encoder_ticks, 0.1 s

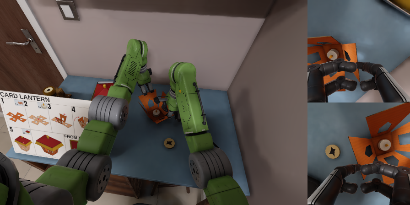R joints -20 10 57 52 110 165 106, 528 -7 878, -3 9 -100, 93 36 1, 0, tips 0 0 147, 18 11 108, -18 11 108, -18 -11 108. L joints -4 39 46 18 142 125 -7, 670 135 878, 3 -10 -99, 85 53 -3, 0, tips 0 -1 146, 18 -11 108, -18 -11 108, -18 11 108. Torso joints 626. Base. Camera 110 11 1468, 64 9 -77, 14 -99 0
1816,2163,2692,2642,3304,3930,3258,0,0,0,147,18,11,108,-18,11,108,-18,-11,108,2006,2489,2567,2251,3666,3465,1971,0,0,-1,146,18,-11,108,-18,-11,108,-18,11,108,626,0,0,2048

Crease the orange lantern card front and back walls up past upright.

1816,2220,2655,2628,3349,3901,3327,0,1,3,145,18,11,108,-18,11,109,-18,-11,108,1997,2476,2599,2247,3635,3535,1861,0,1,-5,145,18,-11,108,-18,-12,109,-18,11,109,624,0,0,2048
